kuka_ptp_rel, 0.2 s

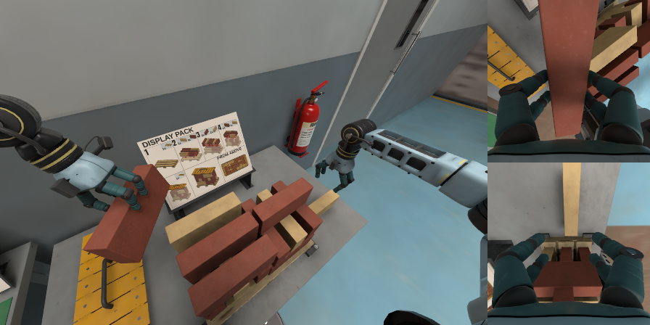R joints 78 62 -85 87 -95 85 -5, 508 -364 287, -1 1 -100, -87 -49 1, 67, tips 18 -42 131, 19 41 131, -19 41 131, -19 -41 131. L joints 104 83 -85 126 -63 91 -47, 355 246 454, -3 -34 -94, -7 -94 34, 44, tips 19 27 130, 19 -33 131, -19 -33 131, -19 27 130. Torso joints 759. Base. Camera 136 -4 782, 70 -5 -71, -7 -100 0

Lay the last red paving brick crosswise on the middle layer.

R: PTP_REL {A1 -3.00, A2 -2.21, A3 -2.79, A4 -6.62, A5 0.06, A6 -6.03, A7 -3.99}
R: GRIP(66.7)
L: PTP_REL {A1 5.72, A2 -11.32, A3 -3.79, A4 -4.29, A5 1.96, A6 -0.26, A7 0.58}
L: GRIP(29.2)
SET_torso({t1 -1.6})
